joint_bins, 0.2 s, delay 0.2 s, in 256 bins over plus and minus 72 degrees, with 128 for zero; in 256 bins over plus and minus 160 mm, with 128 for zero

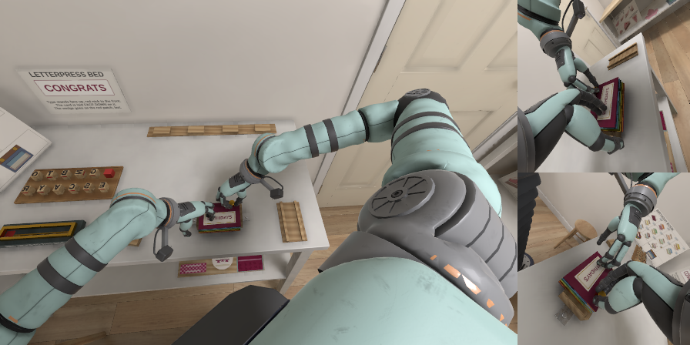R joints 38 77 -63 121 80 -38 2, 362 -224 864, -1 -1 -100, 50 87 -2, 7, tips 12 32 103, 18 49 104, 3 54 105. L joints 54 16 -64 92 75 -67 8, 366 -120 862, 1 -2 -100, -7 100 -2, 53, tips 13 -7 104, 18 -72 105, 3 -73 105. Torso joints 295. Base. Head -40 49. Camera 87 -50 1417, 45 -42 -79, -64 -77 5

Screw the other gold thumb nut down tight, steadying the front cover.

122 121 134 132 116 109 160 0 127 126 129 128 129 129 128 130 129 128 128 128 127 128 128 128 173 128 128 128 128 128 128 128 128 128 128 128 128 128 128 128
